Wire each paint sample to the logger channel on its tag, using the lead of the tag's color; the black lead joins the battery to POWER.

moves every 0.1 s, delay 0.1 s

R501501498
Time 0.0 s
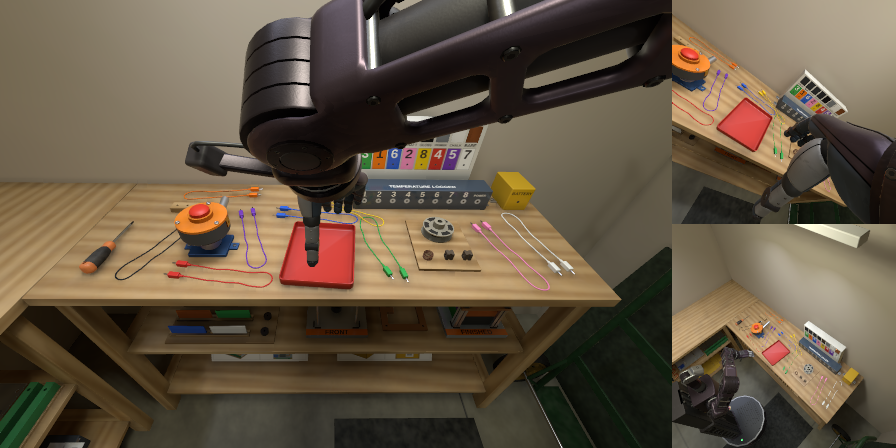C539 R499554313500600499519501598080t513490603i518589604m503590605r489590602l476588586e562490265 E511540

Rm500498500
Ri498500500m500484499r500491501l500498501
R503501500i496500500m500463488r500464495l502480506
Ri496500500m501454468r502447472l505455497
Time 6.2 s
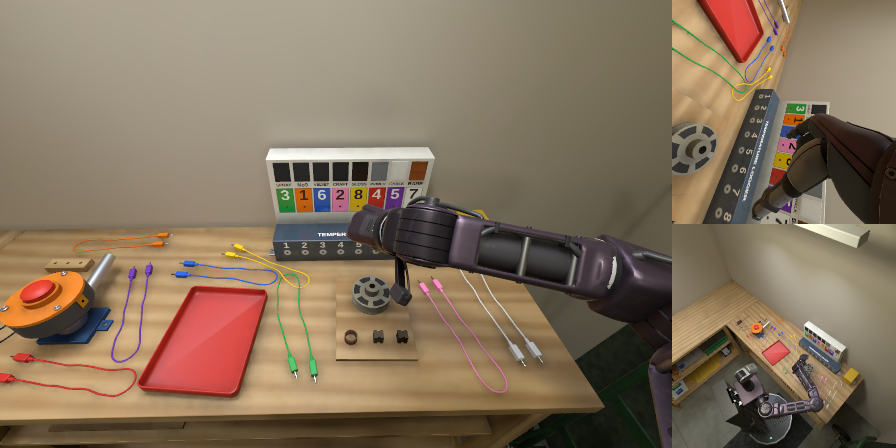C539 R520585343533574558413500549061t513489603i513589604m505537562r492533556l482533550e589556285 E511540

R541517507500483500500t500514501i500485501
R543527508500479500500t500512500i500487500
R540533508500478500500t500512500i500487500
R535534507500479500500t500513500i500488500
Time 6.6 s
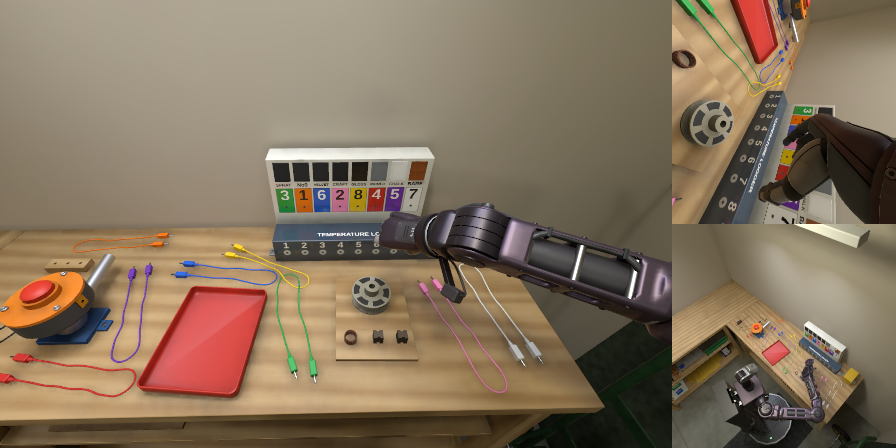C539 R534592346519575564404500528037t513505605i513572605m505537562r492533556l482533550e601558273 E511540

R532534507500480500500t500511500i500489500
R532534508501480499500t500509500i500495500e504524490
R532535507501480500500t500502500i500496500e499535493
R534539507500480500500t500503500
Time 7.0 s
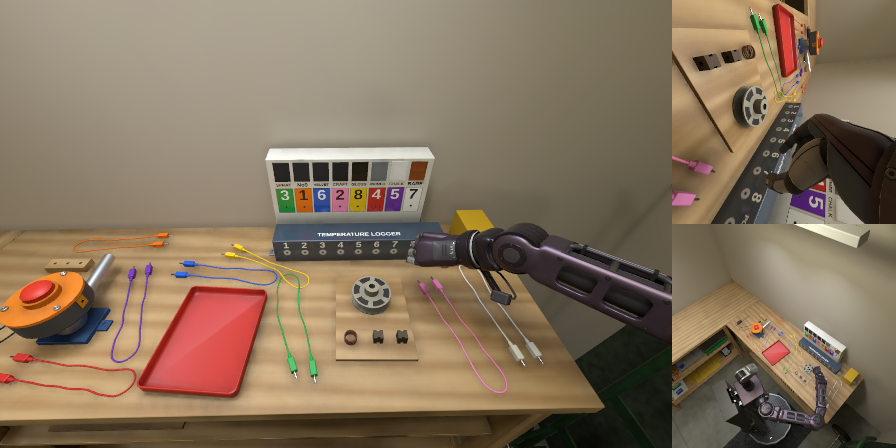C539 R548606349500575566400500500017t513519605i513559605m505537562r492533556l482533550e606563267 E511540

R533538507500481500500t500507498i500491498r500501499l500500499
R527533506501484500500t500501500i500499500l500501500
R519524504501489500500t499500500l500500501
R510514502t500498501l500500501
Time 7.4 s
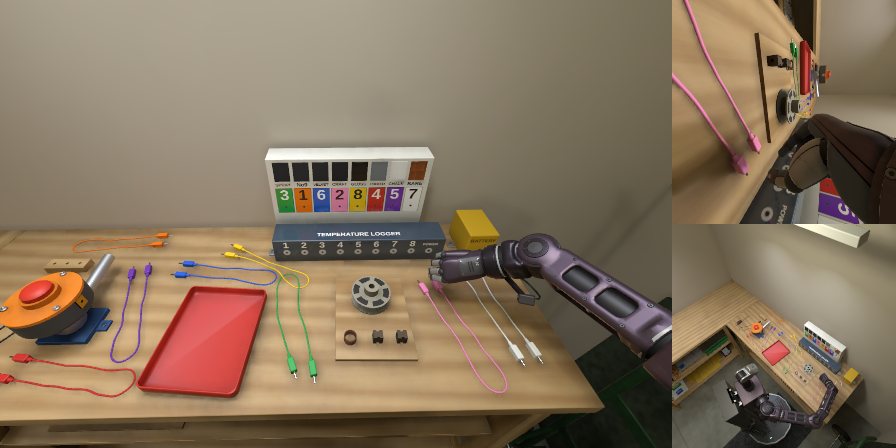C539 R561620352482575564403499474009t513523604i513554605m505537562r492534555l482533550e601576268 E511540

hold
R500501499500500499500
hold
hold
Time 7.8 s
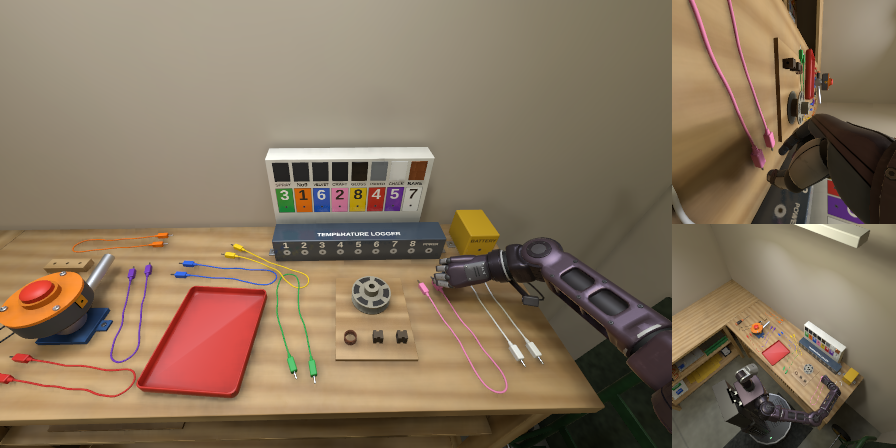C539 R564624353479574564405499470013t513521605i513557605m505537562r492534555l482533551e599578270 E511540

hold
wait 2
R497500500
hold
hold
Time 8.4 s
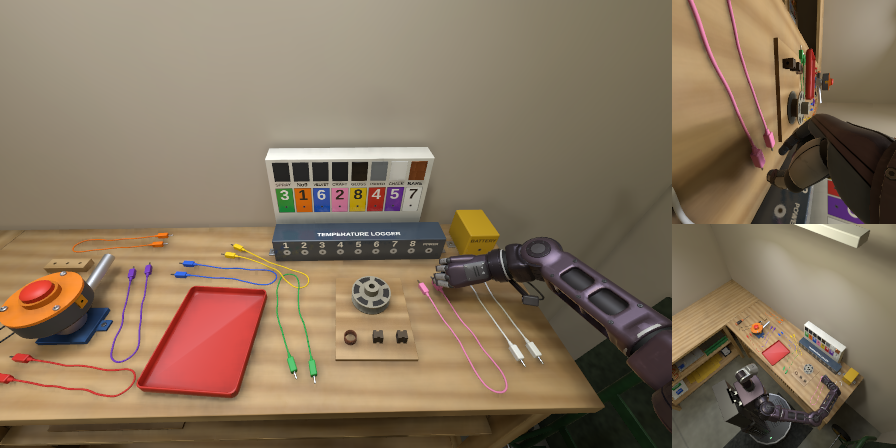C539 R563624353480575564405500470013t513521605i513557605m505537562r492534555l482533551e599578270 E511540

hold
R498510499
R498518499501499500500
R498520500
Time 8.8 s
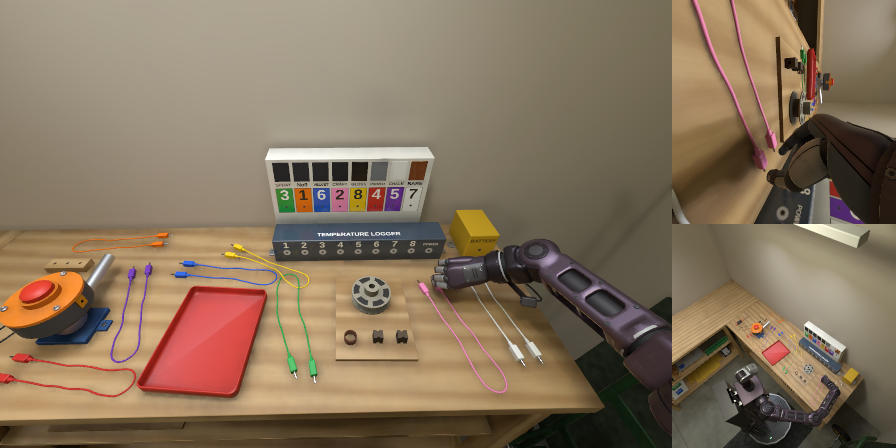C539 R563626353480575563405500470013t513521605i513557605m505537562r492534555l482533551e599579270 E511540

R499516500
R499510500
hold
R499501499
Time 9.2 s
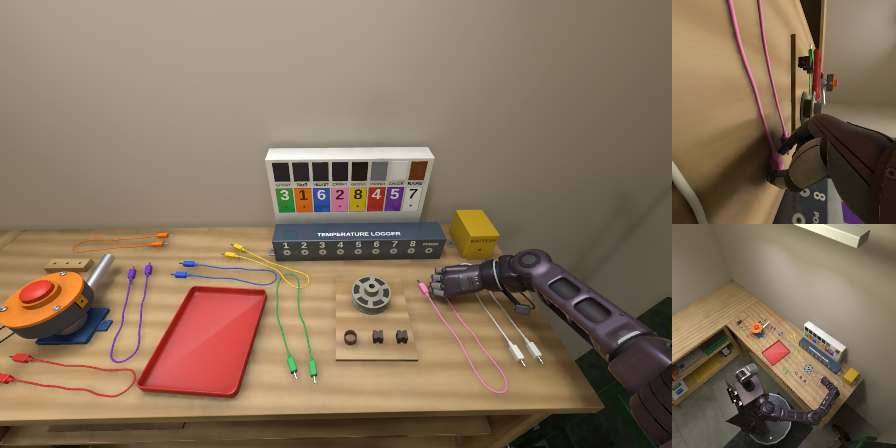C539 R563632353479574564405500469013t513521605i513557605m505537562r492534555l482533551e596583270 E511540

hold
hold
Rt500504500i500498500
Rt500507500i500495500
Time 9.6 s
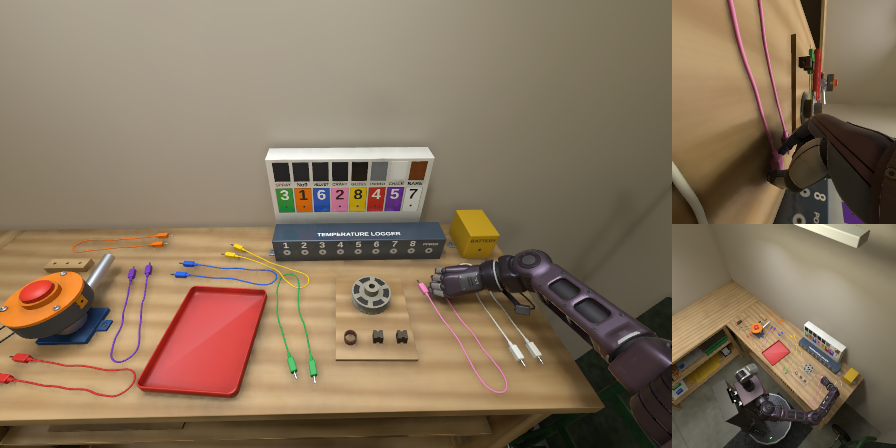C539 R563632353479574564405500469012t513521605i513557605m505537562r492534555l482533551e596583270 E511540

hold
Rt500506500i500495500
Rt500506500i500494500
Rt500504500i500494500
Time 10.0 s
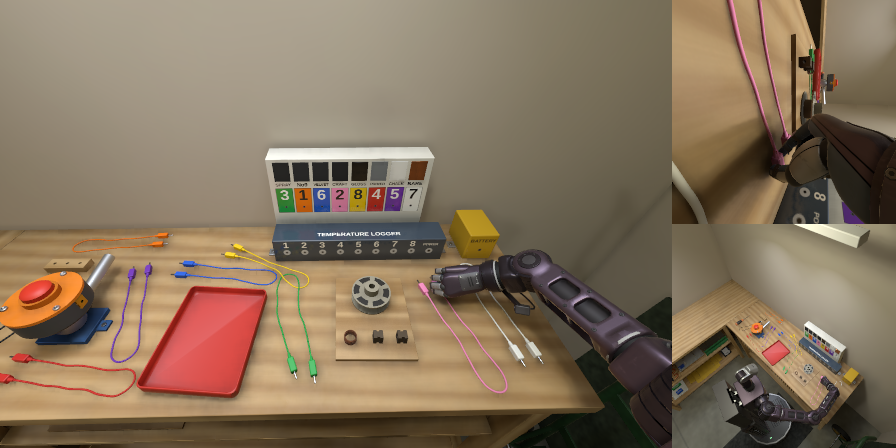C539 R563632353479574564405500469003t513528605i513552606m505537562r492534555l482533551e596583270 E511540

Rt501505498i501495498l500500499
Rt501510496i502491496m500500498r500500498l500500498
Rt501509497i501493497m500500497l501500498
Rt500506498i500495498r500500498l501500498
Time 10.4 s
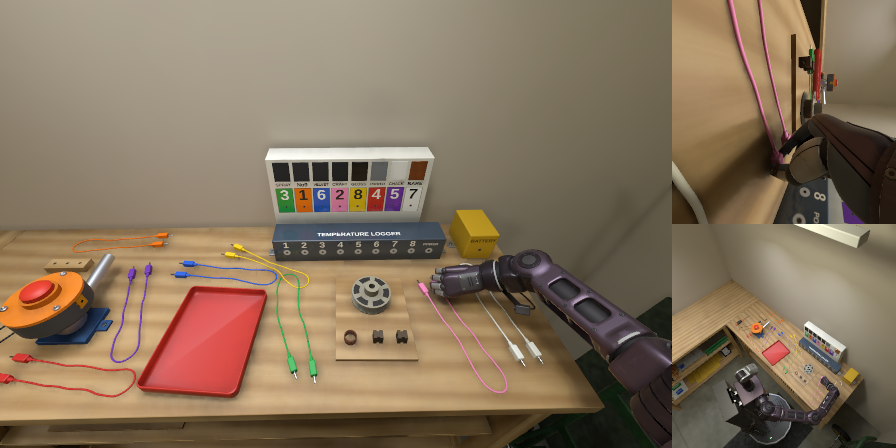C539 R563632353479574564405500469001t513529605i513551605m505537561r492534554l482533549e596583270 E511540

Rm500500497r500500498l501500498
Rr500500498l500500498
Rt501506498m500500497r500500498
hold
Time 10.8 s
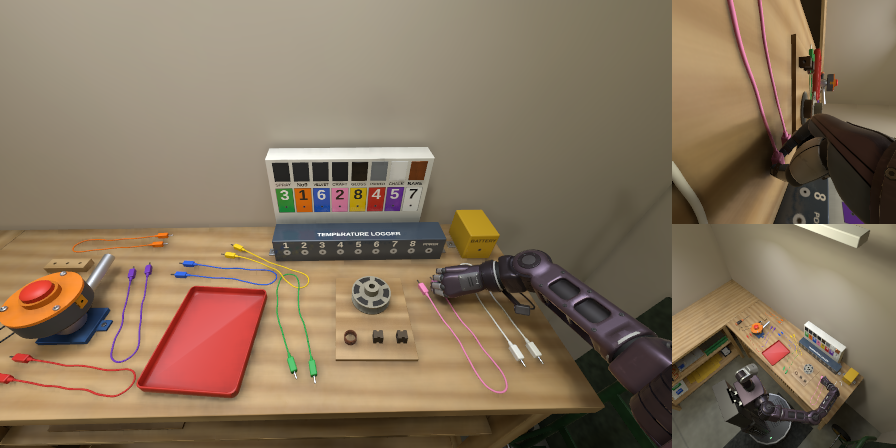C539 R563632353479574564405500469002t512529605i513551605m505537558r492534552l482533547e596583270 E511540

R499496500t501508498i501492498r500501498l500501499
R499485500t501509497i501491497m500500498l500501498e507487499
R499473499r500501498
R499463499m500500498r500501498l500501498
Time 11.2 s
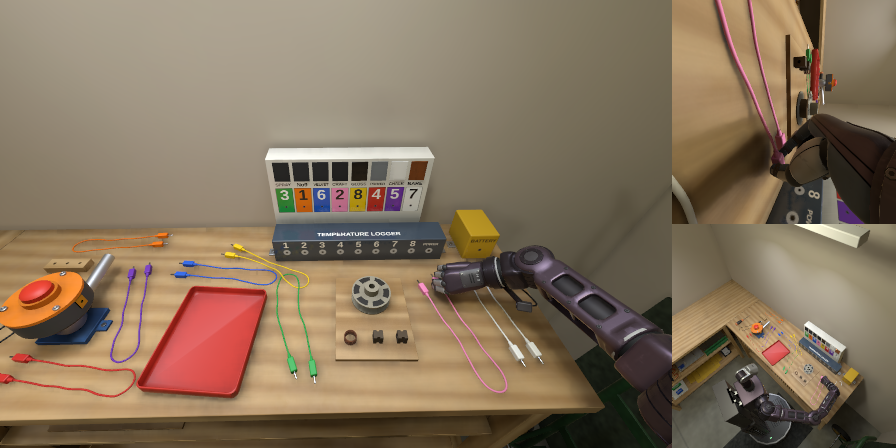C539 R563628353479574564405500469002t513529604i513551605m505537555r492535550l482534545e597581270 E511540

R499457499m500500498
R499453500
R499453500r500501499e508474499
R499460499
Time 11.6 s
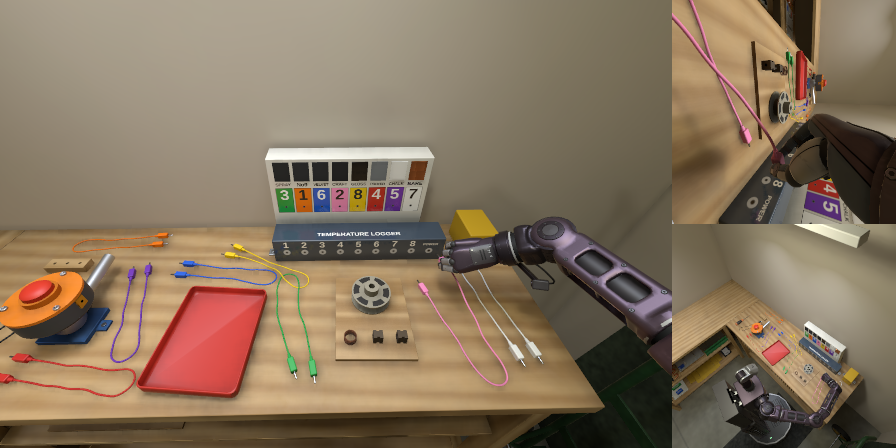C539 R563609353479574564405500469002t513529604i513550605m505537553r492536548l482535544e601573269 E511540

R499472499
R499486500
R499496500
hold
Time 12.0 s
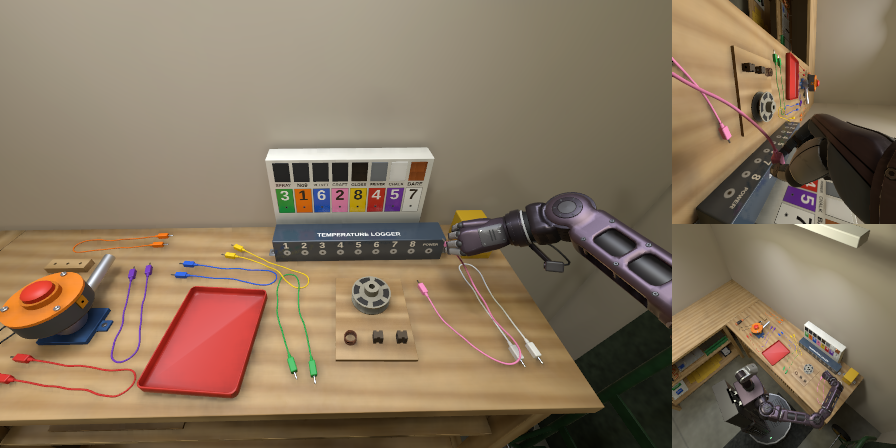C539 R563600353479574564405500469002t513529604i513550605m505537553r492536547l482535543e603567269 E511540

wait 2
B500500506
B500500519
B500500535
B500500548
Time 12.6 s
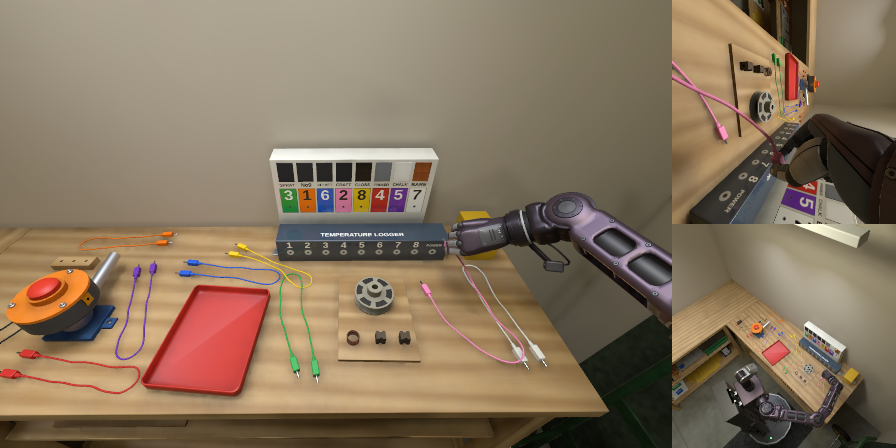C539 R563600353479574564405500469002t513529604i513550605m505537553r492536547l482535543e603567269 E511540

B500500559
B500500565
B500500568
B500500564
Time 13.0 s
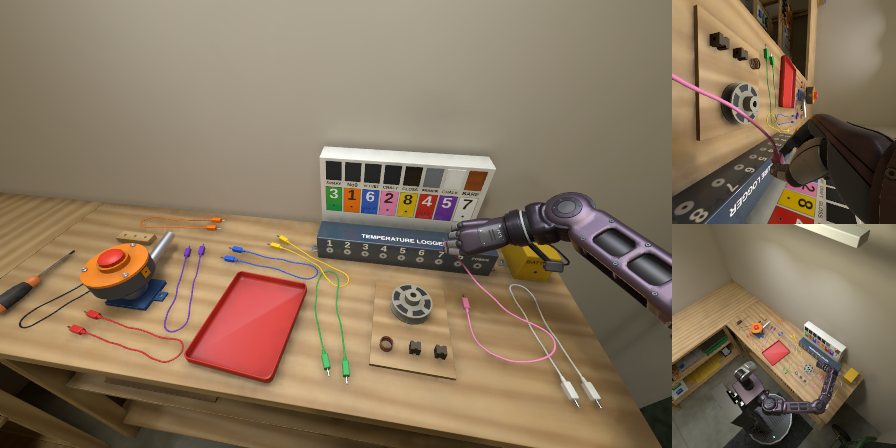C539 R563600353479574564405500469002t513529604i513550605m505537553r492536547l482535543e603567269 E511540

B500500556
B500500544
B500500529
B500500514
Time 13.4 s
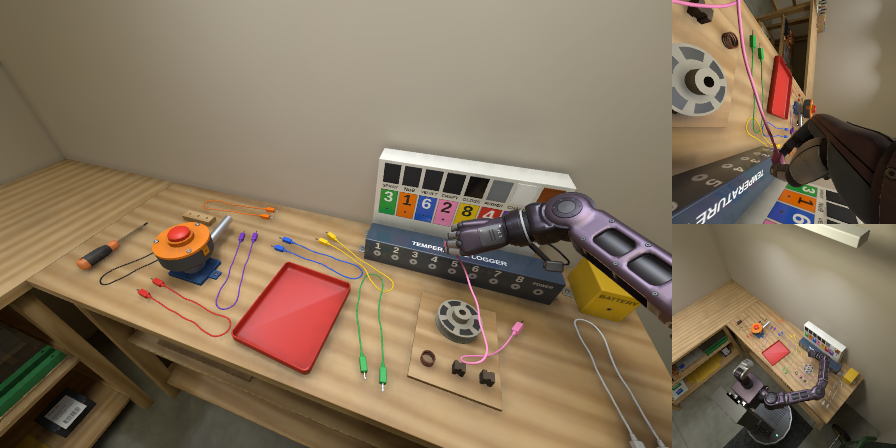C539 R563600353479574564405500469002t513529604i513550605m505537553r492536547l482535543e603567269 E511540

hold
hold
hold
hold
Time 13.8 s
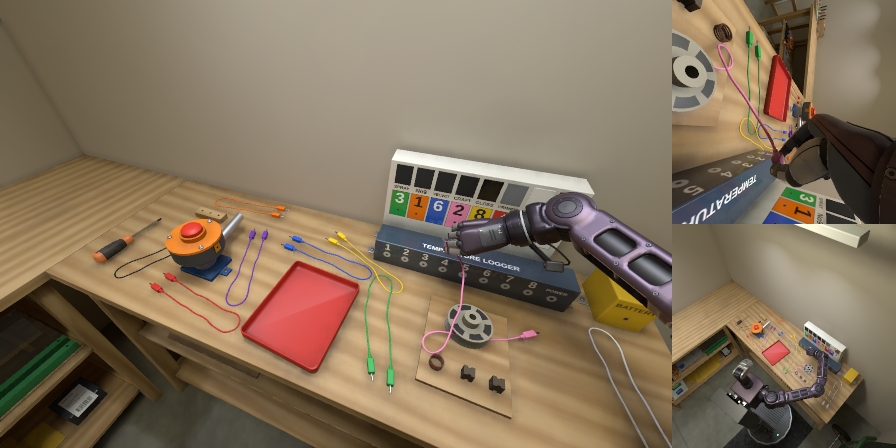C539 R563600353479574564405500469002t513529604i513550605m505537553r492536547l482535543e603567269 E511540

hold
R500500502500506500500
R501499506500512500500
R501498508500518500500
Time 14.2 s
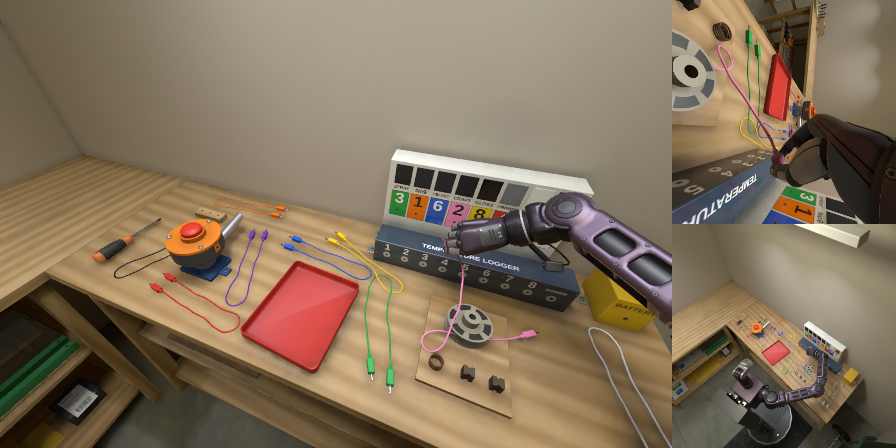C539 R563600353481574564404500472002t513529604i513550605m505537553r492536547l482535543e603567269 E511540

R501497510500522500500
R501496510500523500500
R501495509500524500500
R500495510500524500500e503479499
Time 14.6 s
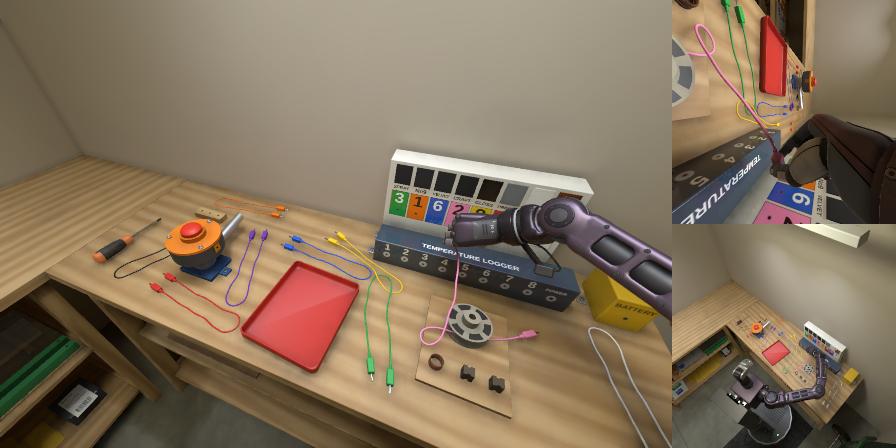C539 R565599358500574567400500500002t513529604i513550605m505537553r492536547l482535543e605565267 E511540

R501497511500523500500e499481505
R503503515500518500500t501510497i502491497l500500499e495490508
R504510517500512500500t501509497e492499511
R505514516500506500500e492502510
